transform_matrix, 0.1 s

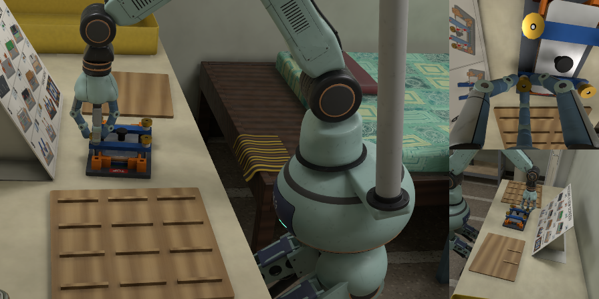R 475 -40 69, 0 0 -100, -85 52 0, 22, tips 0 -19 147, 17 10 147, -16 10 148. Base. Camera 607 1414 837, -25 -85 -47, -97 23 11
matrix: -0.522 -0.853 0.001 0.475 -0.853 0.522 -0.002 -0.040 0.002 -0.002 -1.000 0.069; gripper: 0.022; thumb: 0.000 -0.019 0.147; index: 0.017 0.010 0.147; middle: -0.016 0.010 0.148
base: 0.000 0.000 0.000

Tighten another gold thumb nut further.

matrix: -0.847 -0.531 -0.001 0.475 -0.531 0.847 -0.002 -0.040 0.002 -0.002 -1.000 0.069; gripper: 0.007; thumb: 0.000 -0.014 0.144; index: 0.011 0.006 0.144; middle: -0.010 0.005 0.144
